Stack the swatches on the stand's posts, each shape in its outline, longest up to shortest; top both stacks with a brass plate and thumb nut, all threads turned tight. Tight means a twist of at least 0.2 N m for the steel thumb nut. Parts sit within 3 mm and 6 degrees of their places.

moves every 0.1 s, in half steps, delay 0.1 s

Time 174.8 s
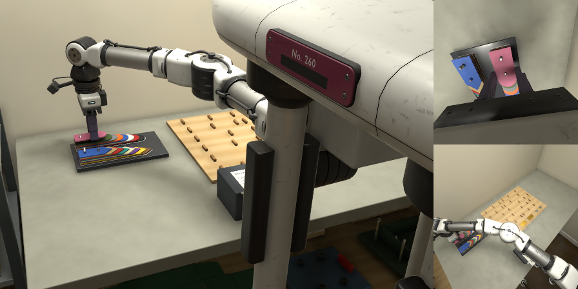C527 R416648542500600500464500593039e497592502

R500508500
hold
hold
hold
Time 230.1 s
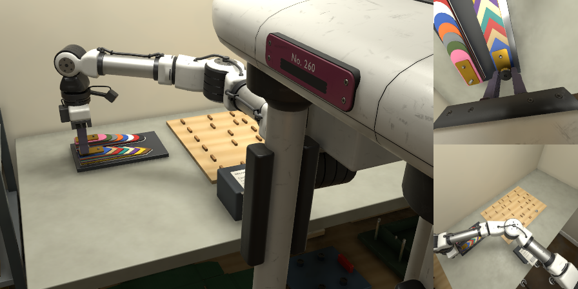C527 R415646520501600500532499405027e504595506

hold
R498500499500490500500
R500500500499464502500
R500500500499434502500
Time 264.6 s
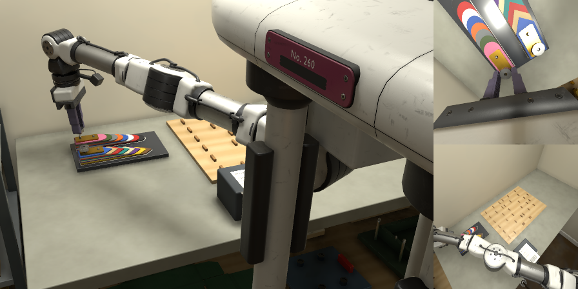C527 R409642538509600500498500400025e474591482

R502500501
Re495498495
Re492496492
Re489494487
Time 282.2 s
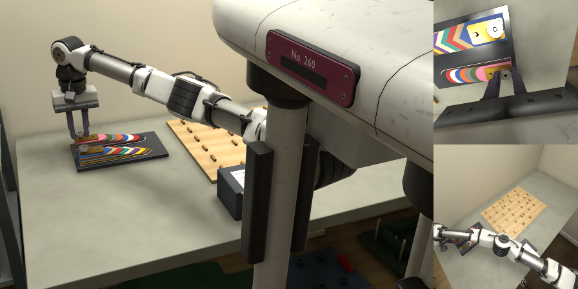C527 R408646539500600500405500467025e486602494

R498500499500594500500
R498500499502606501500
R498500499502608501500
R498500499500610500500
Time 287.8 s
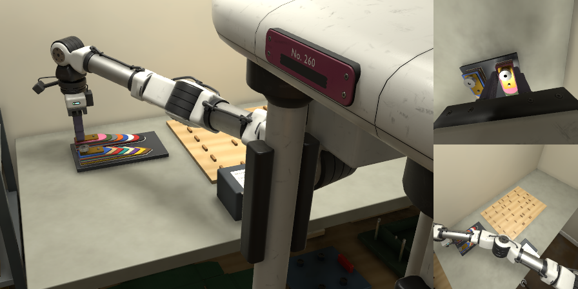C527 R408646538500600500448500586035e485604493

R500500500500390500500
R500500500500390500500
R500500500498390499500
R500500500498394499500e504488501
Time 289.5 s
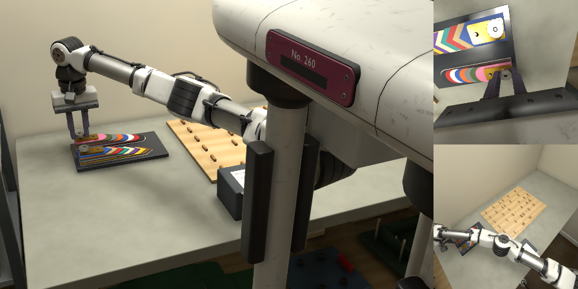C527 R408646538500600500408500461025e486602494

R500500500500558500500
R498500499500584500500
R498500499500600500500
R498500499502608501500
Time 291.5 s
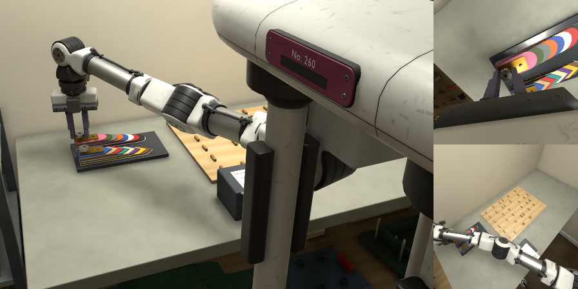C527 R409647538500600499600500495025e483607491

R499498502502610501500
R499498502502610501500
R499498502502610501500
R499498502502610501500
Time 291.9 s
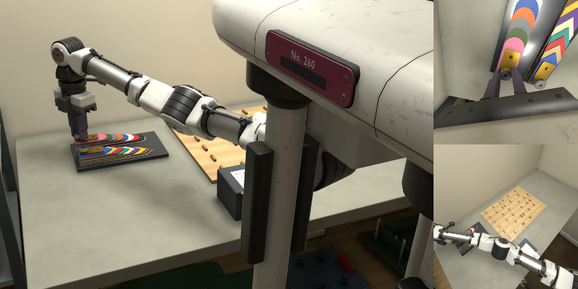C527 R408647538500600499567499426025e482608491

R499498502502608501500
R499498502502596501500
R499498502502576501500
R499498502502544501500
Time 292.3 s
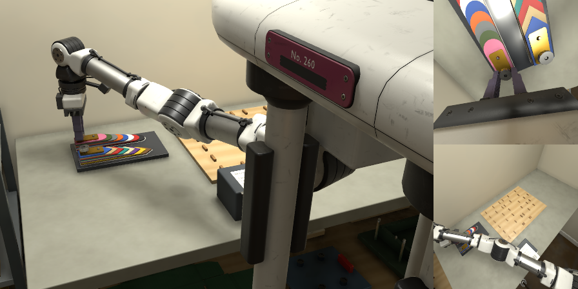C527 R408647538500600499501499400025e482609490

hold
hold
hold
R499498502500500500510
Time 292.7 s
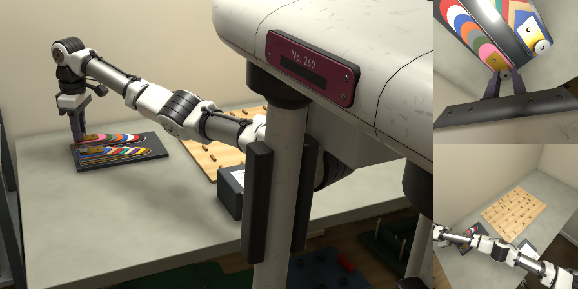C527 R408647538500600499489499401025e482609490

hold
hold
R499498502502500501500
hold
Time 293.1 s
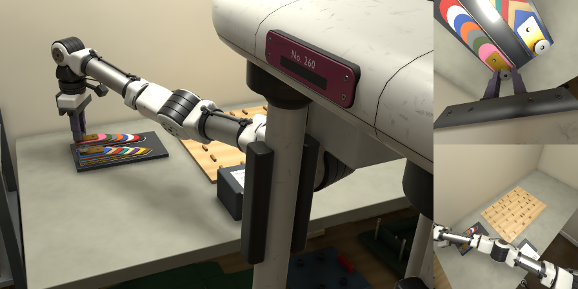C527 R408647538500600500488500401035e481609489

hold
R500502500500484500500
R500500500500458500500
R500500500500430500500e504492507
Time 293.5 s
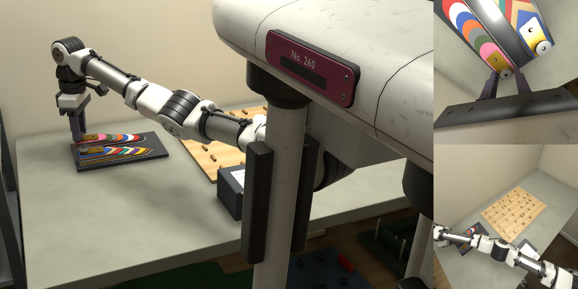C527 R408647538500600500501500400035e482609490

R500500500500406500500
R500500500500394500500
R501500498498390499500
R500500500498390499500
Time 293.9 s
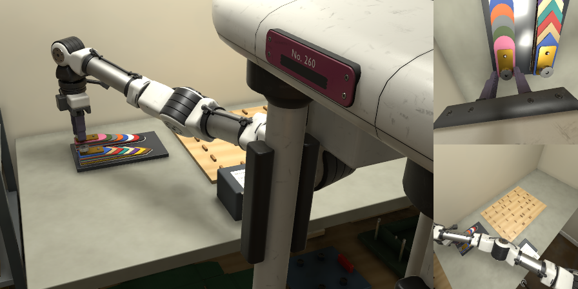C527 R408647538500600500567500425035e483608491

R500500500500390500500
R500500500500390500500
R500500500500390500500
R500500500500390500500e506490508
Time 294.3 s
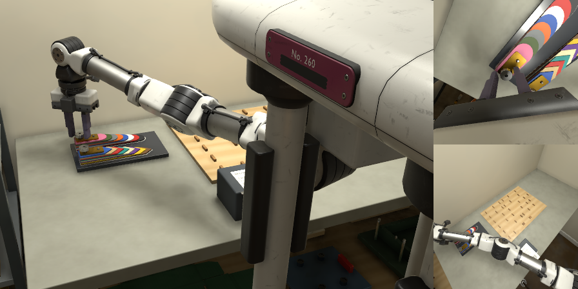C527 R408647538500600500600500495035e483607491

R500500500500392500500
R500500500500392500500
R501502498498390499500
R500500500498390499500
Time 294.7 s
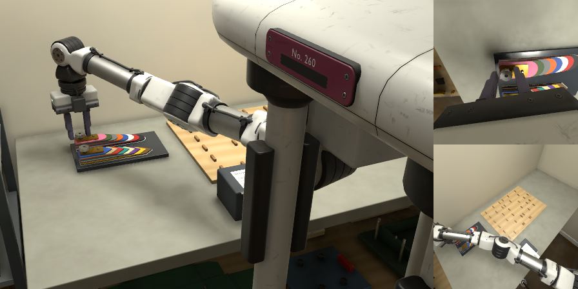C527 R408647538500600500575500567035e484605492

R500500500500390500500
R500500500500390500500
R500500500500390500500
R500500500500390500500
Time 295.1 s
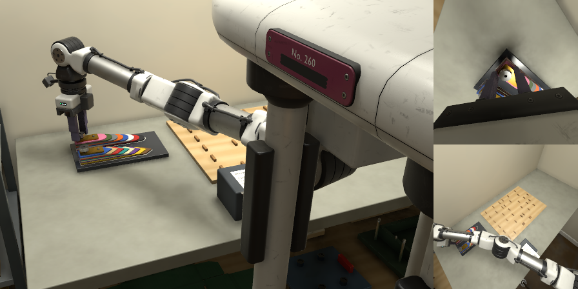C527 R408647538500600500505500600035e484605493

R500500500500390500500
R500500500500390500500e507490506
R500500500500390500500
R502500501500390500500
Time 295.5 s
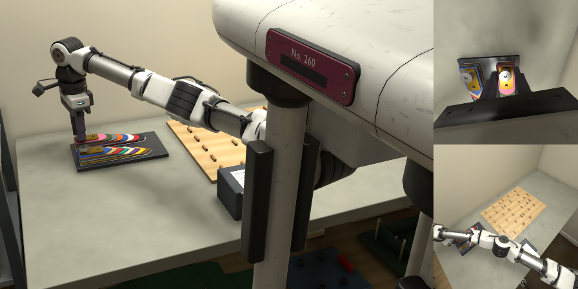C527 R408647539500600500433500574035e485603494

R500500500498390499500
R500500500498390499500
R500500500500390500500
R500500500500400500500
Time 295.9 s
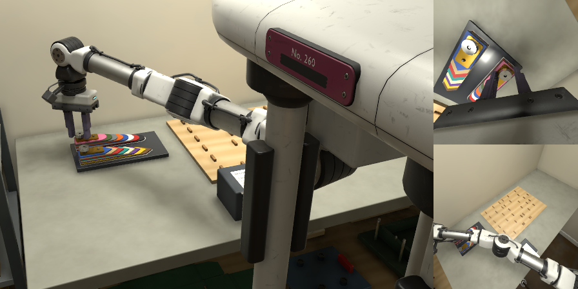C527 R408647538500600500400500505035e485603494

R500500500500414500500
R500500500500440500500
R500500500500470500500
hold
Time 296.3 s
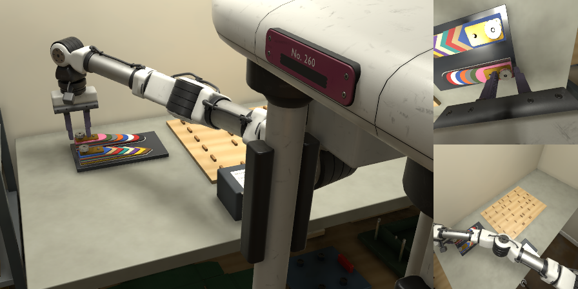C527 R408647538500600500408500461035e485602494

hold
R500500500500502500481
hold
hold
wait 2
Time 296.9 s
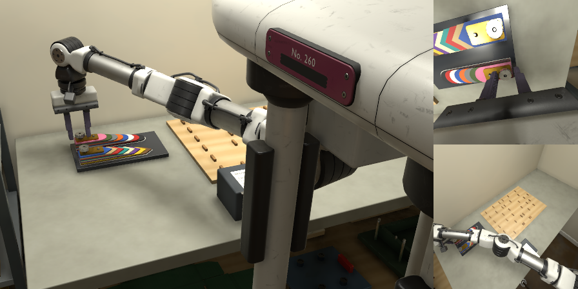C527 R408647538501600500408500461027e485602494

hold
R500500500499514502500
R500500500500542500500
R500500500500572500500
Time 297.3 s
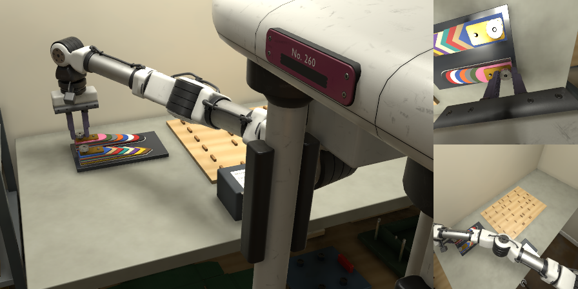C527 R408647538500600500405500468025e486603494

R498500499500594500500e501498498
R498500499500606500500
R498500499500608500500
R498500499502610501500
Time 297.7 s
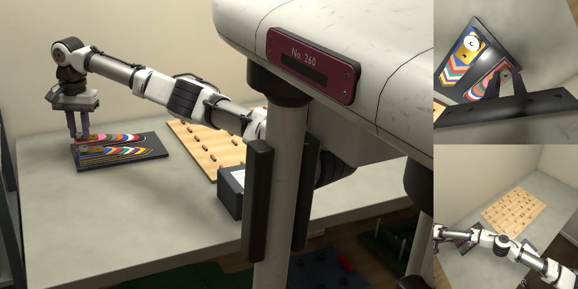C527 R409647538500600499406500534025e485603494

R498500499502610501500
R498500499500610500500
R498498499500610500500
R498498501500610500500e499496498
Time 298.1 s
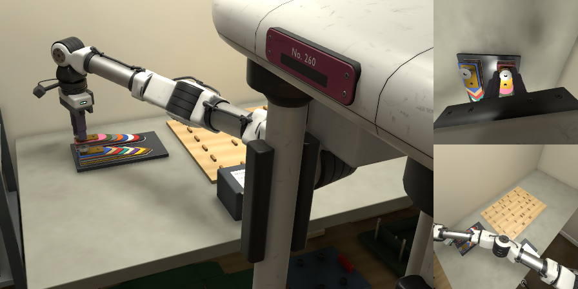C527 R409647538500600500458500591025e485605493

R498498501502610501500
R498498501502610501500
R498498501502610501500
R498498501502610501500
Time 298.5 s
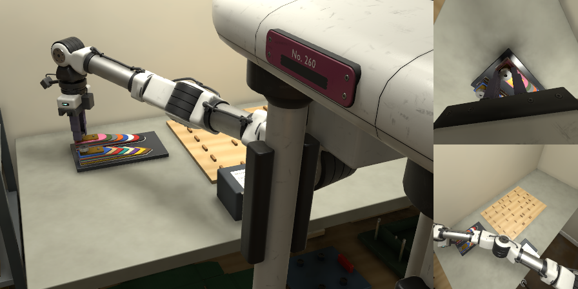C527 R409647538500600499534500594025e485605493

R498498501502610501500
R498498501502610501500
R498498501502610501500
R498498501502610501500e498500499
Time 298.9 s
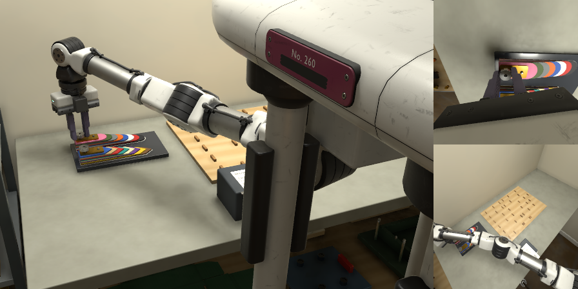C527 R409647538500600499591500542025e484607492

R498498501502610501500
R499498502502610501500
R499498502502610501500
R499498502502610499500
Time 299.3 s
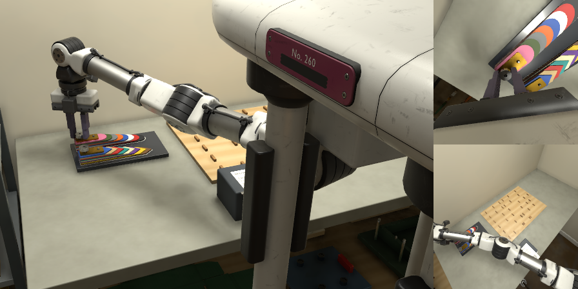C527 R408647538500600499594500465025e483608491

R499498502500610500500
R499498502500610500500
R499496502502610501500e496500499
R499496502502602501500
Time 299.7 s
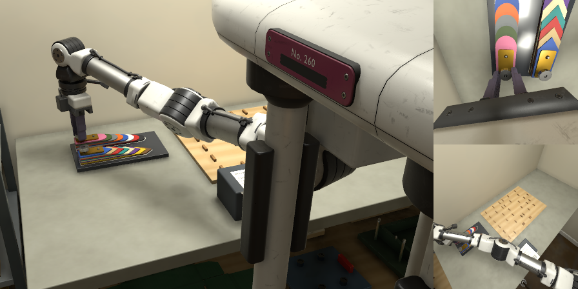C527 R408647538500600499542499409025e482608490

R499496502502588501500
R499496502502562501500
R499496502502530501500
hold
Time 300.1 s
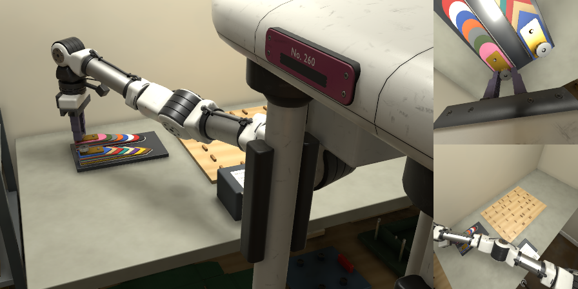C527 R408647538500600499488499401025e482609490

hold
R499496502500500500510
hold
hold
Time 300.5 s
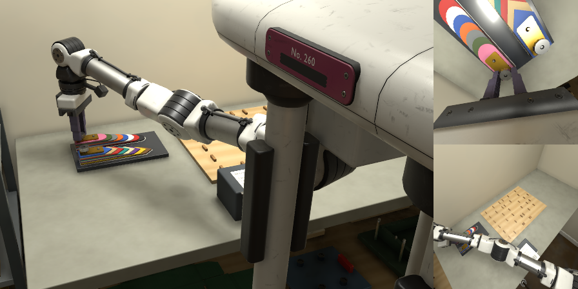C527 R408647538500600499486499401025e482609490

R499496502502498501500
hold
hold
R500502500500494500500
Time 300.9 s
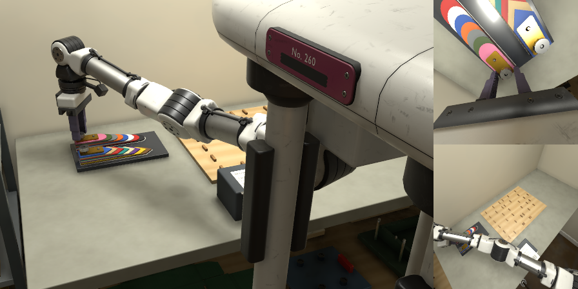C527 R408646538500600500487500401035e482609490

R500502500500470500500
R500500500500440500500
R500500500500412500500
R500500500500394500500
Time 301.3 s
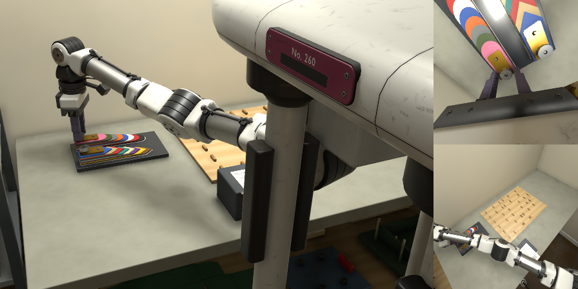C527 R408647538500600500516500401035e482608490

R500500500500386500500
R500500500498384499500e505488505
R500500500498384499500
R500500500500386500500
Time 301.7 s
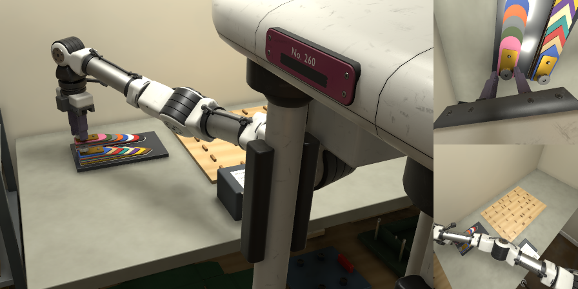C527 R408647538500600500583500444035e483607491

R500500500500386500500
R500500500500384500500
R500500500500384500500
R501500498500384500500
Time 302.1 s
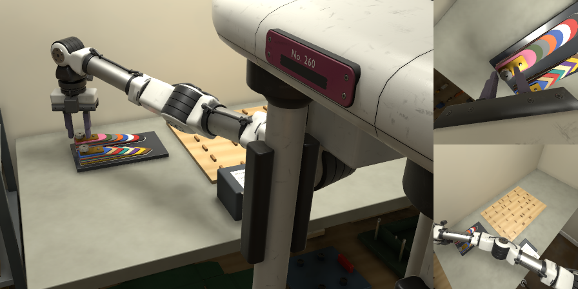C527 R408647539500600500597500522035e484607492

R501500498498386499500e505488505
R500500500498386499500
R501500502500386500500
R500500500500384500500
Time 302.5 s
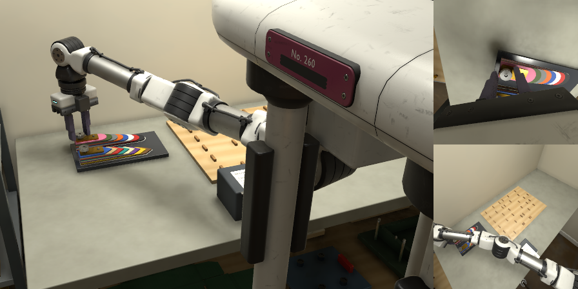C527 R408647538500600500550500587035e484605493

R500500500500384500500
R498500499500384500500
R500500500500384500500
R500500500500384500500
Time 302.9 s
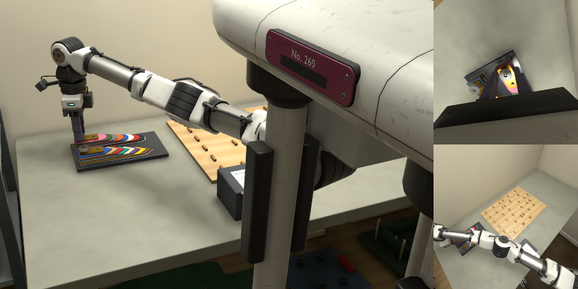C527 R408647538500600500470500595035e485604493

R500500500500386500500
R500500500500386500500e503490505
R500500500498384499500
R500500500498384499500
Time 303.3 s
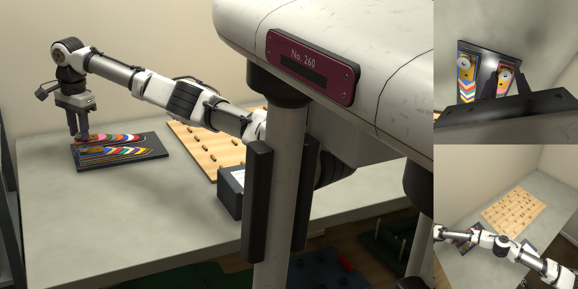C527 R408647538500600500410500543035e485603494

R500500500500384500500
R500500500500388500500
R500500500500402500500
R500500500500420500500
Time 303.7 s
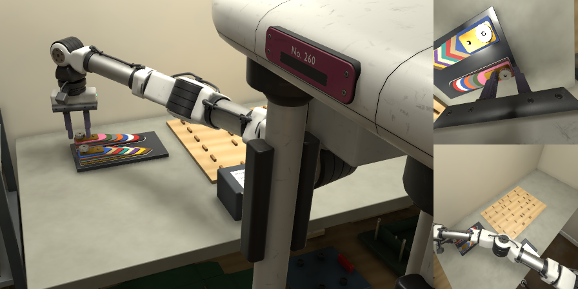C527 R408647538501600500407500464035e485602494

R500500500500452500500
hold
hold
R500500500500502500481
